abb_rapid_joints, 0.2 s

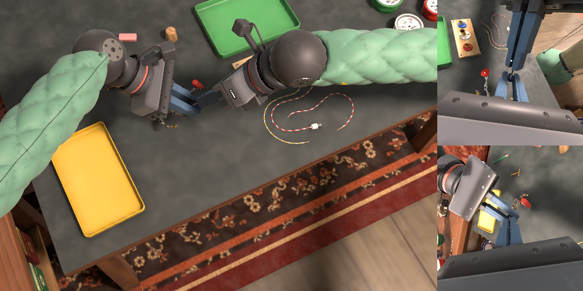R joints 83 28 -81 106 -104 54 53, 776 144 144, 28 64 -71, 52 -72 -45, 4. L joints 105 46 -114 94 146 -66 94, 786 167 112, -29 -64 -71, -91 41 0, 12. Torso joints 448. Camera 337 276 964, 38 -14 -91, -33 -94 0
T_ROB_R: MoveAbsJ [83.3,28.2,-80.7,106.2,-104.0,53.5,53.2], vmax, fine, tool0;
T_ROB_R: g_MoveTo 3.9;
T_ROB_L: MoveAbsJ [105.1,46.4,-113.8,93.5,145.6,-66.5,94.5], vmax, fine, tool0;
T_ROB_L: g_MoveTo 11.8;
Set_torso [448.5];

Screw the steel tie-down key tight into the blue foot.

T_ROB_R: MoveAbsJ [80.1,27.9,-77.9,106.6,-106.9,55.2,81.5], vmax, fine, tool0;
T_ROB_R: g_MoveTo 0.0;
T_ROB_L: MoveAbsJ [104.5,46.4,-113.9,93.6,145.4,-66.0,94.0], vmax, fine, tool0;
T_ROB_L: g_MoveTo 0.4;
Set_torso [457.4];
